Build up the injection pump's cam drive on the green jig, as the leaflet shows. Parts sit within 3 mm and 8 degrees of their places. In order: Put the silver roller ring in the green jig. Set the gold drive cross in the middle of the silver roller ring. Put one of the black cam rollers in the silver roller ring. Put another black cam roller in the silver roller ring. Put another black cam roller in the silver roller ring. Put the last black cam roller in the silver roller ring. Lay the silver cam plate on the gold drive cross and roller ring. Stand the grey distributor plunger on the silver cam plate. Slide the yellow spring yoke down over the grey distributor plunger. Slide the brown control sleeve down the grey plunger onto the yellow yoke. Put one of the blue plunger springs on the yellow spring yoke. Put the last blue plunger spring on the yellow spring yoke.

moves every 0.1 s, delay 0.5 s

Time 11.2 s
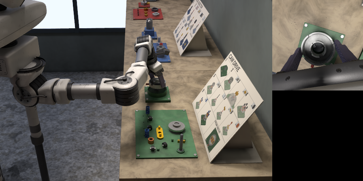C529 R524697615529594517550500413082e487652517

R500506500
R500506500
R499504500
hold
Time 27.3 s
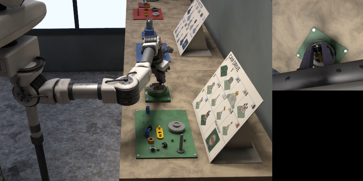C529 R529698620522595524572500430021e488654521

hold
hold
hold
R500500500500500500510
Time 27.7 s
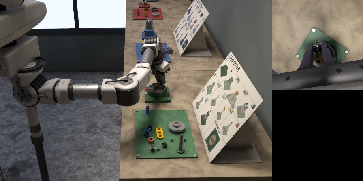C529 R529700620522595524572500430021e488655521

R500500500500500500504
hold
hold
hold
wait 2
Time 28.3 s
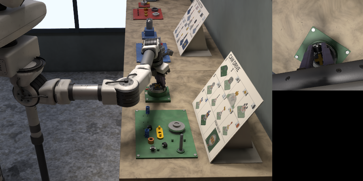C529 R529701620522595523571500430021e488656521

hold
hold
hold
R500494500
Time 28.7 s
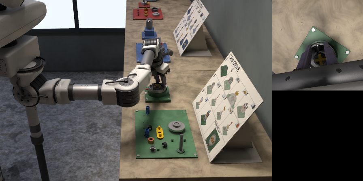C529 R529701620522595523571500430031e488656521

R500483500
R500478490
R500482471500502499500
R500491455500503500503
R499499447500504500500e490506455
R499504445499504500500
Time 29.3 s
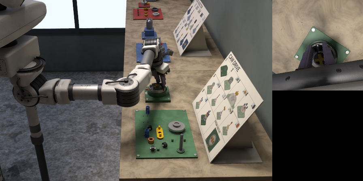C529 R529700620522595524571500430025e488656521

R499506444500504500500
R499506443500504501504
R498506443500504501500
R498506444499504500500
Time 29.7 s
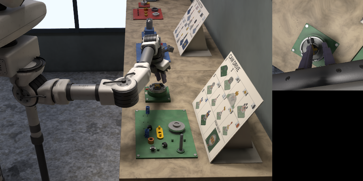C529 R529693609524594523570500428025e486652511

R499506445499504500500
R499505444500504500500
R499505444500504501500
R499505444500504501503
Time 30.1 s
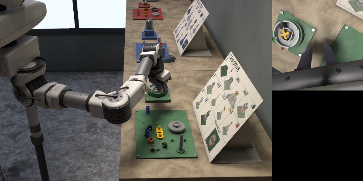C529 R528695586525594522565500424029e479656491

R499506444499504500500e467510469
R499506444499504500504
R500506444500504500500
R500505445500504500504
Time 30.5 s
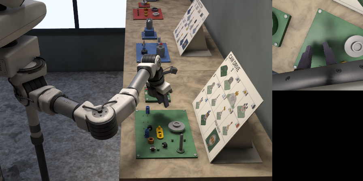C529 R527698562526594520561500421029e467658473

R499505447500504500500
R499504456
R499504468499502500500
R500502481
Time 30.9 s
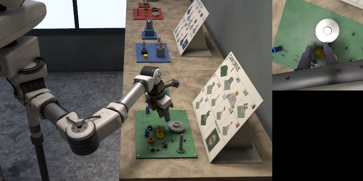C529 R526700538527595518556500417030e453662460

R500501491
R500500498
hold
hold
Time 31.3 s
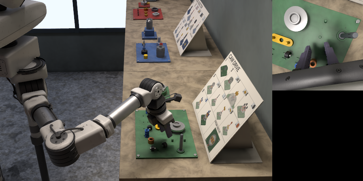C529 R526702516528594517552500415034e440665451

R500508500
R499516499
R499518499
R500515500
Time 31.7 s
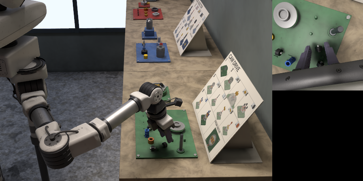C529 R526703511528595516551499414034e437665450

R500509500
hold
hold
R500500500500500500481
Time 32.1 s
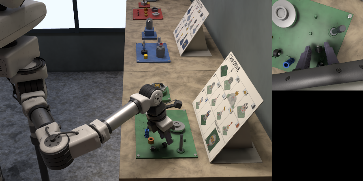C529 R525706511528595516551499414034e437666450

hold
hold
hold
hold
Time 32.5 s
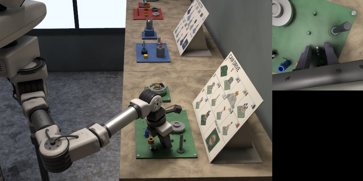C529 R525710511528595516551499414034e436668450

hold
R500498501501500501493
R499490504500500501504
R499483511500499500500
R498483529500498499500e515494507
R497489545500497500500e526496514
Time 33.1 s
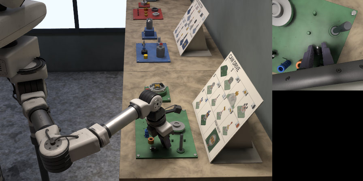C529 R525710511528595516551499414021e436669450

R497493554500496500500
R497494556500495500500
R496493557500495500500
R496494556500496500500
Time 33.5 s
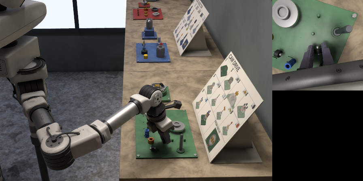C529 R525705514528595517552500414021e437666450

R496494556501496500500
R496494556501496500500
R496493556500496500500
R497493556500495500500
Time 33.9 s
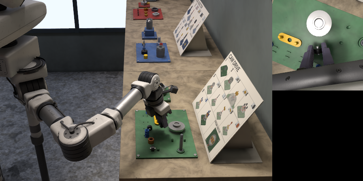C529 R524702537527595518557500418021e450664457

R497494556500495500500e530495540
R496494555501496500500e526496541
R496495556501496500500e524496543
R496496556500496500500
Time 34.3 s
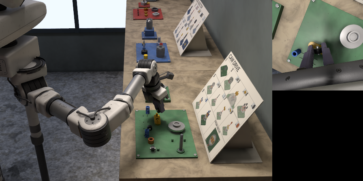C529 R523699561525595520562500421021e464660469

R497498554500496500500
R497500550500496499500
R498502537501497499500
R498504522501498500500
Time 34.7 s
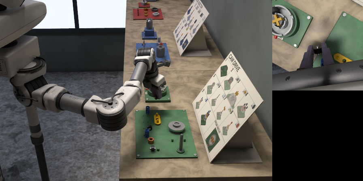C529 R521697585524595521567500425021e476657486

R499504509
R500502503
hold
hold
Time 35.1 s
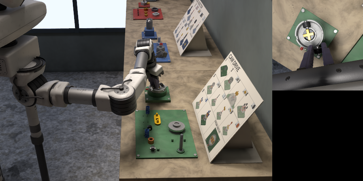C529 R520696607523595522571500430021e485655505

R500502499500501500500
R500504500
R500506500500501500500
R500506500
R500506500
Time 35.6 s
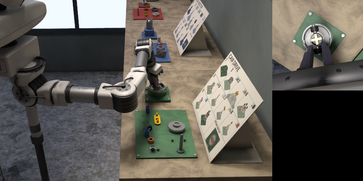C529 R520698611522595523572500430021e486655510

R500505500
R500503500
hold
hold
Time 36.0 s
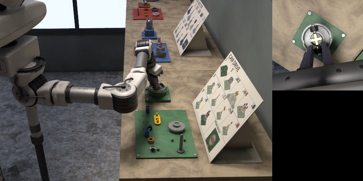C529 R520699611523595523571500429021e486656510

R500500500500500500510
R500500500500500500504
hold
hold
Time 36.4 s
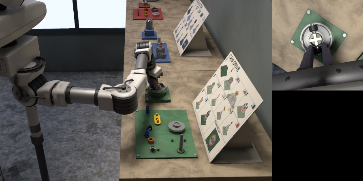C529 R520701611523595523571500429021e486657510

R500499499
R499490499
R500480497499501500500
R499479483499504500500
R498485465500508500500
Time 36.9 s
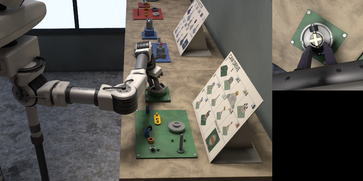C529 R520701611523595523571500429029e486657510

R498494451500511500500e487500460
R498501446500512500503e483504455
R497505445500512500500e480506455
R497505444500512500504e477505456
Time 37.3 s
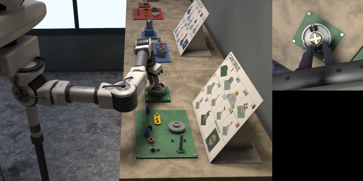C529 R520696610523595522570500428025e486655510

R497505444500512500500e474504457
R498505444500512501500e472504459
R498504444499513501500
R497504444499513500500
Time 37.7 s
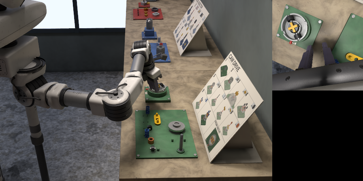C529 R519694589527595519558500418026e481654495

R497505445500512500503
R497505445500512500500e465509468
R497505445500512500500
R497505444499512501500
